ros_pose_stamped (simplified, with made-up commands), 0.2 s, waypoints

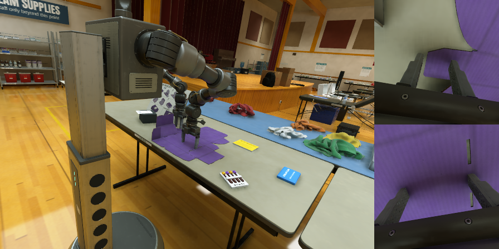R 442 -62 815, 0 0 -100, 5 -100 0, 100. L 558 185 827, -5 -7 -100, 5 -100 7, 44. Base. Camera -331 -813 1319, 66 67 -33, 74 -67 11
right_pose: {position: {x: 0.4418, y: -0.0624, z: 0.8149}, orientation: {x: 1.000, y: 0.025, z: 0.002, w: 0.000}}
right_gripper: {position: 0.1000}
left_pose: {position: {x: 0.5582, y: 0.1847, z: 0.8265}, orientation: {x: 0.999, y: 0.025, z: -0.024, w: 0.035}}
left_gripper: {position: 0.0435}
base: {forward: 0.0000, left: 0.0000, turn_left: 0.000}

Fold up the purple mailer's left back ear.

right_pose: {position: {x: 0.4418, y: -0.0626, z: 0.8058}, orientation: {x: 1.000, y: 0.023, z: 0.001, w: 0.000}}
left_pose: {position: {x: 0.5599, y: 0.1836, z: 0.8169}, orientation: {x: 0.999, y: 0.025, z: -0.025, w: 0.035}}
